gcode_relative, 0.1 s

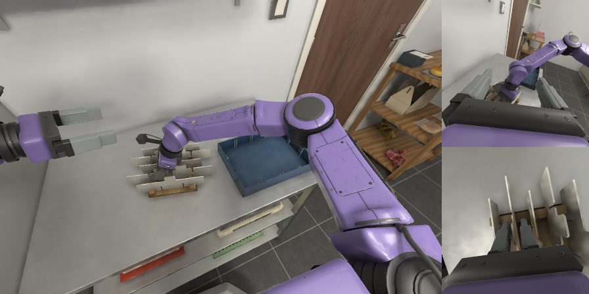R 551 63 56, 8 48 -87, 99 -17 0, 24. L 500 120 338, 34 -91 -26, -93 -36 3, 94. Base. Camera 125 -25 605, 64 -22 -74, -32 -95 0

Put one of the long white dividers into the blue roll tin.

T1 G91 G1 X0.0 Y0.0 Z0.0 A0.0 B0.0 C0.0 S0.2
